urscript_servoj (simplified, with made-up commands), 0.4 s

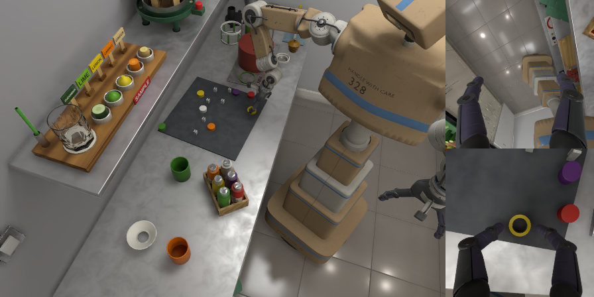R joints 54 83 -130 125 -10 -57 -107, 125 -491 50, 16 -30 -94, -89 -45 0, 55, tips 0 -36 146, 0 36 147. L joints 139 7 -146 61 -81 63 -147, 454 279 488, 0 0 -100, 0 -100 0, 126, tips 0 75 146, 0 -74 147. Torso joints 648. Base. Camera 1007 155 1260, -40 -39 -83, -69 73 -1
right: servoj([0.9491, 1.4546, -2.2744, 2.1814, -0.1821, -0.9976, -1.8664])
right: rq_move(143)
right: set_thumb([0.000, -0.036, 0.146])
right: set_index([0.000, 0.036, 0.147])
left: servoj([2.4242, 0.1247, -2.5528, 1.0657, -1.4065, 1.1033, -2.5582])
left: rq_move(0)
left: set_thumb([0.000, 0.075, 0.146])
left: set_index([0.000, -0.074, 0.147])
set_torso([0.648])
set_base([0.000, 0.000, 0.0000])

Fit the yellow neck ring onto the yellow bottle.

right: servoj([0.7676, 1.3954, -2.1331, 2.1025, -0.1253, -0.9832, -1.8866])
right: set_index([0.000, 0.036, 0.146])
left: servoj([2.4215, 0.1289, -2.5447, 1.0688, -1.4086, 1.0949, -2.5554])
set_torso([0.649])
